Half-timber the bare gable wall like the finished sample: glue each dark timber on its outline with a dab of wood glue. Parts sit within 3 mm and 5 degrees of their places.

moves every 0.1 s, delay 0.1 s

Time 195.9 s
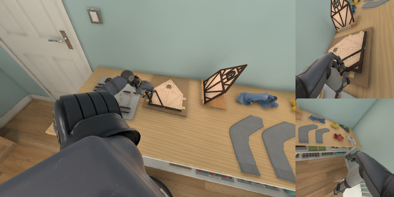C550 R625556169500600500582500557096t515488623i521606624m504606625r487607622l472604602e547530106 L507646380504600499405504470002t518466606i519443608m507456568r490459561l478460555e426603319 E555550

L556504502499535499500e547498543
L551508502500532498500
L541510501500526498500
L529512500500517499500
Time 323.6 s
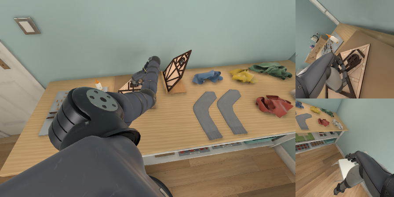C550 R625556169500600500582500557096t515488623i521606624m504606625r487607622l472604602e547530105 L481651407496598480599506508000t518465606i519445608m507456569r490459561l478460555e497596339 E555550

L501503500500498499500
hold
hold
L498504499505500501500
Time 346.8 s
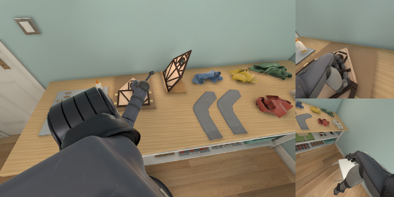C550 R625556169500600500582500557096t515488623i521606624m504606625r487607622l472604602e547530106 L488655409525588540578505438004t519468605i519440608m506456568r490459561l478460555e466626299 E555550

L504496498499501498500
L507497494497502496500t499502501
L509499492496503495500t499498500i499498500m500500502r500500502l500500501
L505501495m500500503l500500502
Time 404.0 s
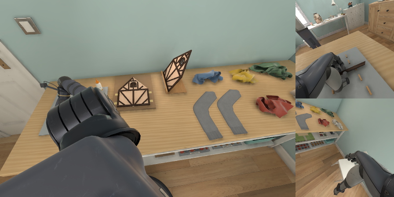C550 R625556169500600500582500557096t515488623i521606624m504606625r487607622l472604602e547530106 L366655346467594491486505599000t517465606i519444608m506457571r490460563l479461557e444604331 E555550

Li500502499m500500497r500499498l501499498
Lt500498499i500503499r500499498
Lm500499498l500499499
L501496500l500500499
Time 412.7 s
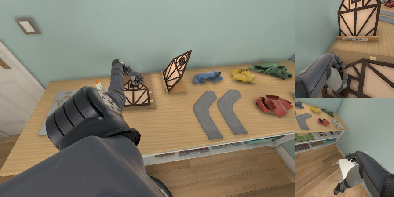C550 R625556169500600500582500557096t515488623i521606624m504606625r487607622l472604602e547530106 L483654417523593472428497430007t517469606i518438607m506456570r491459563l479460557e462603338 E555550

L501504500m500500502r499500502l500500502
L500503500500500501500m500500502
Lt501499500i500499501m500500502r500500502
Lm500500502l500501501
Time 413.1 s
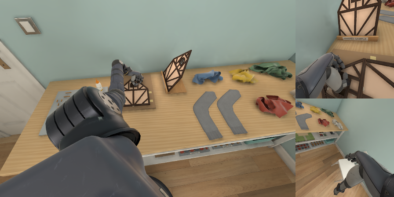C550 R625556169500600500582500557096t515488623i521606624m504606625r487607622l472604602e547530106 L483654417523593473428497430006t518468606i518439607m506456572r490459565l478460559e462603338 E555550

hold
L501499500i499499502
L501491499i499498502
L502478499
L504467497i500500499e505502498
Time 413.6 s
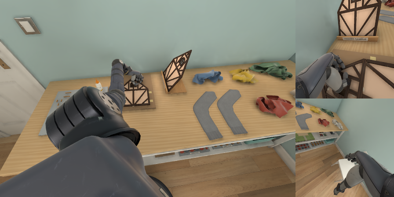C550 R625556169500600500582500557096t515488623i521606624m504606625r487607622l472604602e547530105 L484652416523593472428497430006t518468606i518437609m506456573r490459566l478461560e463603337 E555550

L508459494i500501499m500500501e508503498
L513453491
L516454489
L516460487
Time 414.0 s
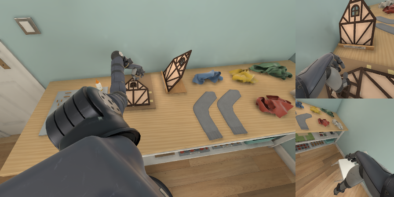C550 R625556169500600500582500557096t515488623i521606624m504606625r487607622l472604602e547530106 L488633414523594473429497430006t518468606i518438608m506456574r490459566l478461560e466605336 E555550

L512469487
L507477488
L503486492
hold
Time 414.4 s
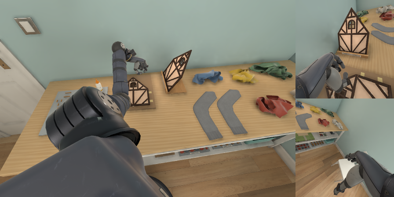C550 R625556169500600500582500557096t515488623i521606624m504606625r487607622l472604602e547530106 L492620408522594473429497430006t518468606i518438608m506456574r490459566l478461560e468606335 E555550

L500499499
hold
hold
Lt499509501i499492500
Lt498516502i498484500
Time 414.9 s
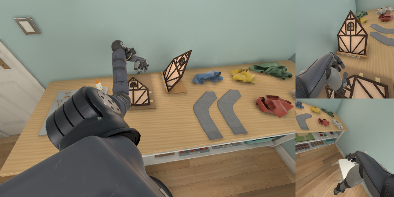C550 R625556169500600500582500557096t515488623i521606624m504606625r487607622l472604602e547530106 L492620408523593472428497430008t518469606i518436608m506456574r490459566l478461560e468606335 E555550

Lt496517508i497479510
Lt497515509i498485510
hold
Li500498502
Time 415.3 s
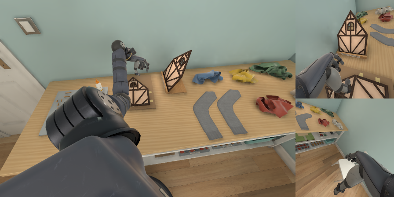C550 R625556169500600500582500557096t515488623i521606624m504606625r487607622l472604602e547530106 L492620408523593472428497430038t514489616i515415618m506456574r490459566l478461560e468606335 E555550

Lt500503502
Lt501502501
Lt501501501
hold
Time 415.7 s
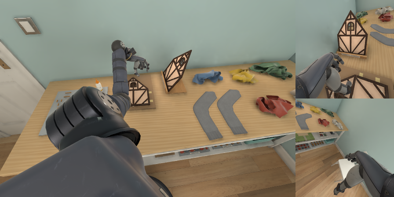C550 R625556169500600500582500557096t515488623i521606624m504606625r487607622l472604602e547530106 L492620408523593472428497430042t515492617i515415618m506456574r490459566l478461560e468606335 E555550

hold
hold
hold
hold
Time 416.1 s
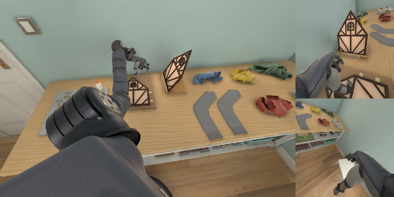C550 R625556169500600500582500557096t515488623i521606624m504606625r487607622l472604602e547530106 L492620408523593472428497430041t515492617i515415618m506456574r490459566l478461560e468606335 E555550

hold
hold
hold
hold
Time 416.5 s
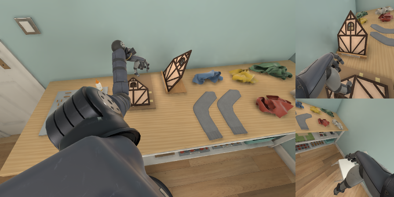C550 R625556169500600500582500557096t515488623i521606624m504606625r487607622l472604602e547530106 L492620408523593472428497430041t515492617i515415618m506456574r490459566l478461560e468606335 E555550

done
